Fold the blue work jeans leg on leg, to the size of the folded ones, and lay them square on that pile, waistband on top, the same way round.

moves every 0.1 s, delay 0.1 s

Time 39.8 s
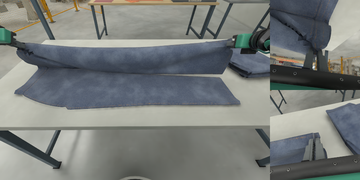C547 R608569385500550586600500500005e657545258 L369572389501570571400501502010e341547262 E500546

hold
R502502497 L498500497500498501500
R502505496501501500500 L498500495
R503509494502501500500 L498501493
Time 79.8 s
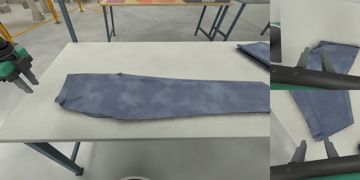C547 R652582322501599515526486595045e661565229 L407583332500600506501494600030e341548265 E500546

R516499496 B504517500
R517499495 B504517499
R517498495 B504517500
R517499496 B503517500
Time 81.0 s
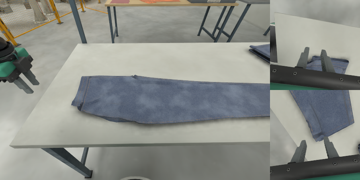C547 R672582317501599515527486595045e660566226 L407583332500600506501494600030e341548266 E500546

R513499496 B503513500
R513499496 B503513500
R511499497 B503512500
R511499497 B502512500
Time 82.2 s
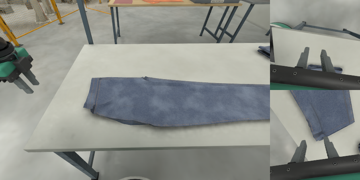C547 R687583314501599514527486595045e660566226 L407583332500600506501494600030e341548266 E500546

R506499498 B501506500
R505499498 B501506500
R504499497 B501505500
R503499498 B501504500
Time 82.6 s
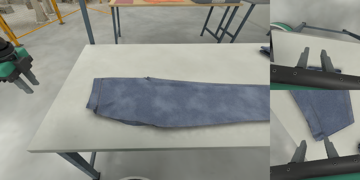C547 R689583313501599514527486595045e660566226 L407583332500600506501494600030e341548266 E500546

R503499499 B501504500
R503499498
R501498498 B500502500
hold
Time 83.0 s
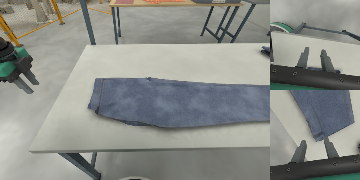C547 R690583313501599514527486595045e660566226 L407583332500600506501494600030e341548265 E500546

R501499499
hold
hold
hold
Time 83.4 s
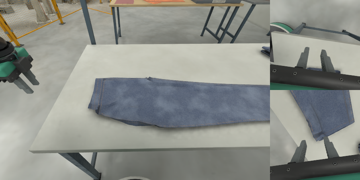C547 R691583313501599514527486595045e660566226 L407583332500600506501494600030e341548266 E500546

hold
E490500
E465500
E434500
E411500
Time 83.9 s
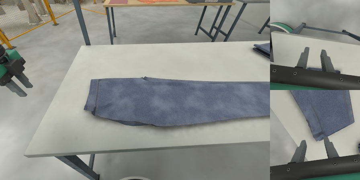C547 R681583333499599514516486598045e660566244 L397583321499600506490494599030e338548248 E494546

E410500
E431500
hold
hold
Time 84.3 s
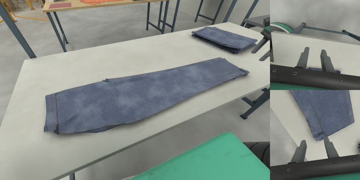C547 R642583383495599513486486598045e649566291 L375583286498600505460494592030e341548199 E476546

hold
hold
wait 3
R500499501499502501500
R500500503498504501500
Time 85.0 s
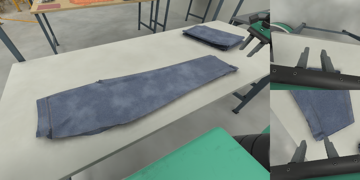C547 R636583388494599513482486597045e647566297 L373583282497600505457494590030e342548194 E474546

R500501505498508501500
R500501508498511501503
R501502510498514502500
R501503511497516502500
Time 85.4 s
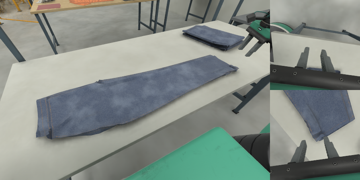C547 R637583391494599511493489599048e646564300 L373583282497600505457494590030e342548194 E474546

R501504511497517502500
R501504512497518502500
R501505512497518501500
R501505512496517501500
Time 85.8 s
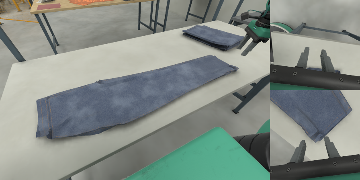C547 R637585396493599508518493598048e643562305 L373583282497600505457494590030e342548194 E474546

R501506511497517501500
R501506511497518501500
R501506511497517501500
R501506512497517501503
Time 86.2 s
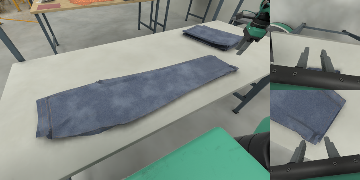C547 R638588401493600505542499591048e641561310 L373583282497600505457494590030e342548194 E474546

R501507512497517500500
R501508512497518500500
R501509512497517500500
R501510512497517500500
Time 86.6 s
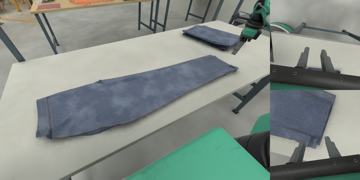C547 R639592407493600501563503577051e637559316 L373583282497600505457494590030e342548194 E474546

R501510512497517500500
R501511511497518500500
R501510510497516500500
R500509509497513500500e488495512
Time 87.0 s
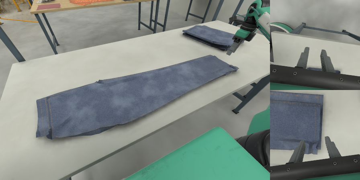C547 R639597412493600498581507558051e632558322 L373583282497600505457494590030e342548193 E474546

R500507506498510500500
R500503504499507499500
R501501501500504499500
hold
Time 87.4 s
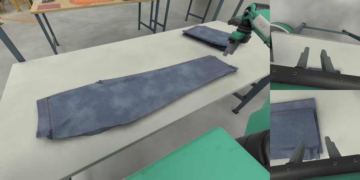C547 R640601415492600496589509545051e629558326 L373584282497600505457494590030e342548193 E474546

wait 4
R499498499
hold
hold
R498503498500500501503
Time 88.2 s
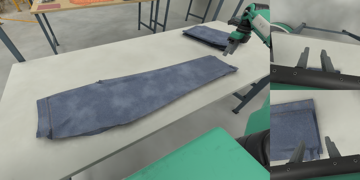C547 R640601416493600496589508544051e629558327 L373584282497600505457494590030e342548193 E474546

R497508497
R497511497
R497510497
R497509497
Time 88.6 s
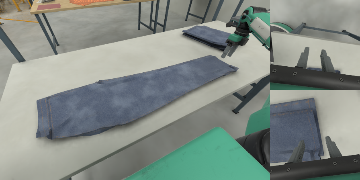C547 R639605415492600496589509544054e630559325 L373584282497600505457494590030e342548193 E474546

R498510497
R498510498
R497510498500500500503
R497509497
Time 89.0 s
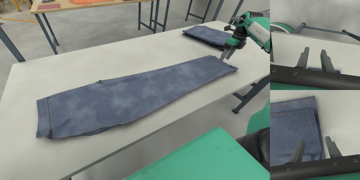C547 R638609414492600496589509544054e631560325 L373584282497600505457494590030e342548193 E474546

R497509497
R498505498
hold
hold
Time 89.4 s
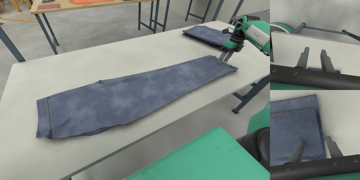C547 R637613414492600496589509544057e631561324 L373584282497600505457494590030e342548193 E474546

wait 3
R500499499
R500500499
R499501498
R499501498
R500501499
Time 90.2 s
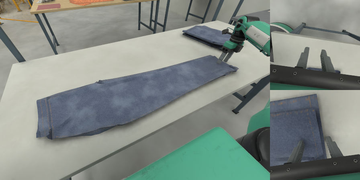C547 R637613414492600496589509544057e632561324 L373584282497600505457494590030e342548193 E474546

R500501499
R499501499
R499501499
R499501499
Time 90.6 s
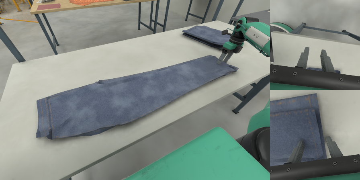C547 R637614414492600496589509544057e632561324 L373584282497600505457494590030e342548193 E474546

R500501499
R500502498
hold
hold
hold
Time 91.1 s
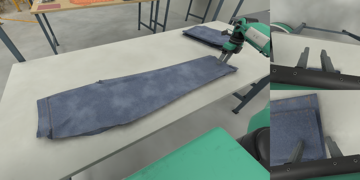C547 R637615414492600497589508544057e632561324 L373584282497600505457494590030e342548194 E474546

R499501498499500501492
hold
R498501498499500501493
R496501497
R496501497499500502492
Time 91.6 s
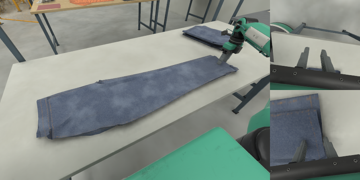C547 R637615414491600496589510544043e632561324 L373584282497600505457494590030e342548194 E474546

R495501497
R496501497499500502492
R495501497499500502500
R496501497499500503492
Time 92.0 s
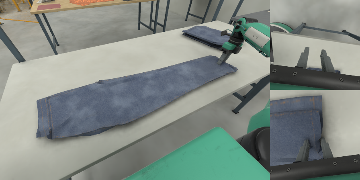C547 R635615413489599495589512544028e632561324 L373584282497600505457494590030e342548194 E474546

R495501497498500503500
R496501497498500504492
R496500497498500505500
R496501497497500506494
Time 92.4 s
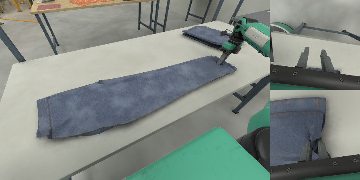C547 R633615412485599492588517544015e631562324 L373584282497600505457494590030e342548194 E474546

R496501497496500507500
R496501497496500506494
R498501498498500503494
hold
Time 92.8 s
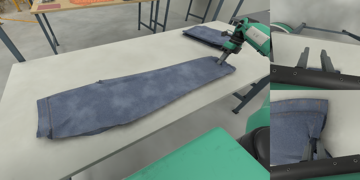C547 R632614412475596488586528542009e629562327 L373584282497600505457494590030e342548194 E474546

R500502498500500500500
hold
hold
hold
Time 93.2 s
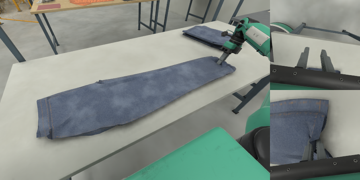C547 R632614412475596488586528542009e629562327 L373584282497600505457494590030e342548194 E474546

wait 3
R499496498
R498491497500500499500
R497484497
R495476496
R491470494
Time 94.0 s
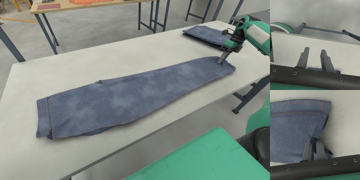C547 R631611411475596488586528542008e630561326 L373584282497600505457494590030e342548193 E474546

R489467493
R487467492500500499500
R485468492
R483469491501500498500
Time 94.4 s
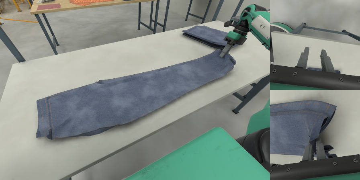C547 R626597408476596488587527542008e632559323 L373584282497600505457494590030e342548193 E474546

R482470490502500497500
R481471488502500497500
R480472488502500497500
R479474488502500496500
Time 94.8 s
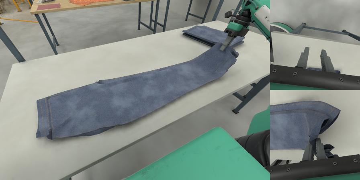C547 R620587405480597490588523543008e633558321 L373584282497600505457494590030e342548193 E474546

R479475488502500495500
R477476487502500495500
R476477487502500495500
R476479487502500495500e498493501
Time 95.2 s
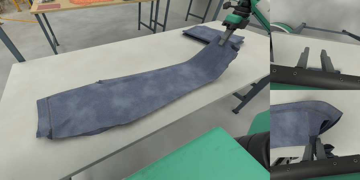C547 R611577401486599493589515543008e634557320 L373584282497600505457494590030e342548193 E474546

R476479486502500495500e499487499
R476480486503500494500e499486499
R475481486503499493500e498483499
R474483486503500493500e497482500
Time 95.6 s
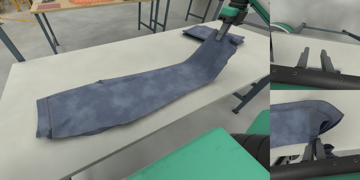C547 R600568396494600497590506544008e634553319 L373584282497600505457494590030e342548193 E474546

R473482485504500493500e497483500
R473484485504500492500e496484501
R474486485504500492500e494483503
R476488487503500493500e493483504
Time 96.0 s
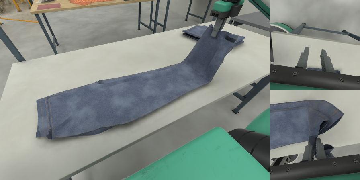C547 R588561390507600503590492544008e633544319 L373583282497600505457494590030e342548194 E474546

R479490488503500494500e494483502
R484493490502500495500
R488495493502500497500
R494497496
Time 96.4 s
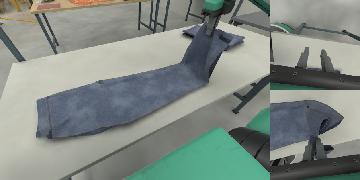C547 R581558386515599507589484543008e631540320 L373583282497600505457494590030e342548194 E474546

hold
hold
hold
R500499499500500499500
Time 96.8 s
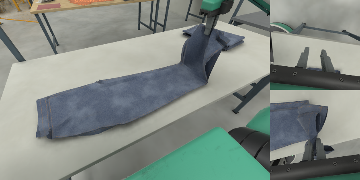C547 R579558385515599508589483543008e631539320 L373583282497600505457494590030e342548194 E474546

hold
hold
hold
hold
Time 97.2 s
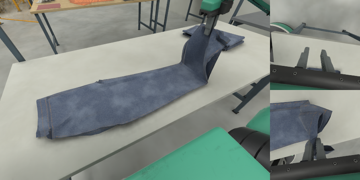C547 R579558385516598508588482543008e631539320 L373583282497600505457494590030e342548194 E474546

hold
hold
hold
hold
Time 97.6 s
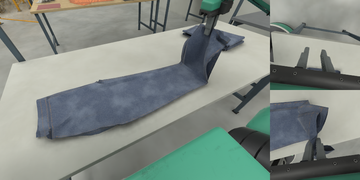C547 R579558385516598508588482543008e631539320 L373583282497600505457494590030e342548194 E474546

hold
hold
hold
hold
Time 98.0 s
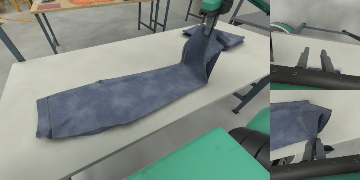C547 R579558385516598508588482543008e631539320 L373583282497600505457494590030e342548194 E474546

hold
hold
hold
hold
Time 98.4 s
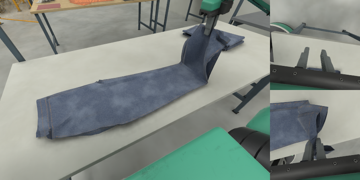C547 R579558385516598508588482543008e631539320 L373583282497600505457494590030e342548194 E474546

hold
hold
hold
hold
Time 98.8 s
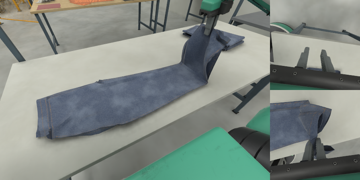C547 R579558385516598508588482543008e631539320 L373583282497600505457494590030e342548194 E474546

hold
hold
hold
hold
